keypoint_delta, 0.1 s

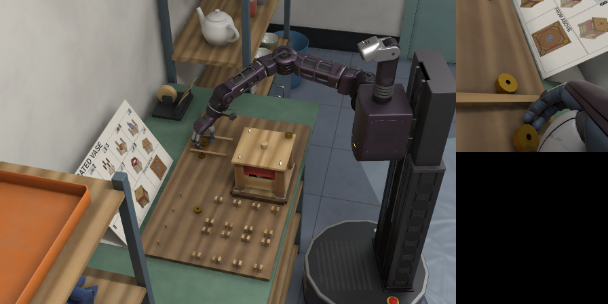R -144 1438 1658, 0 100 0, -87 0 -49, 36, tips 12 15 104, 20 64 105, 5 63 105, -8 34 56, -18 33 50. Base. Camera 1468, -3 67 74, 100 4 0

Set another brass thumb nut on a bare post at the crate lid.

R500500500482500490517500510t500512500i500488500m500489500r500500500l501500499 B500500500
